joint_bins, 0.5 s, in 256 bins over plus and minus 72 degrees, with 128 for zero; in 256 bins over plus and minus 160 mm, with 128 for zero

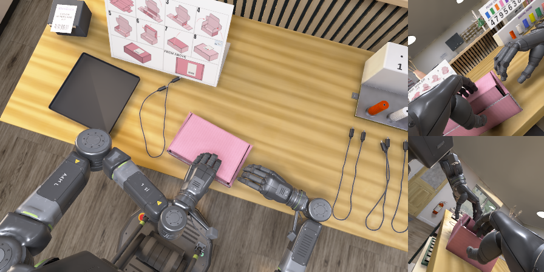R joints 30 28 -17 68 121 -90 -88, 448 -149 933, -4 79 -61, -3 61 79, 34, tips 15 19 124, 21 74 125, 4 62 122, -12 75 122, -27 77 109. L joints 60 12 -89 118 -2 -106 89, 415 -39 957, 40 0 -91, -91 0 -40, 60, tips 15 -11 125, 21 -86 125, 4 -87 126, -13 -84 122, -28 -86 109. Torso joints 343. Base. Camera 333 -74 1823, 19 12 -97, 50 -86 -1

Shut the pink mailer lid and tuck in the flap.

129 130 130 131 130 127 133 105 128 128 128 128 128 128 128 138 131 128 128 128 128 128 128 126 131 126 130 125 129 130 152 128 128 128 128 129 128 128 131 127 128 128 128 128 128 128 128 128 128 128
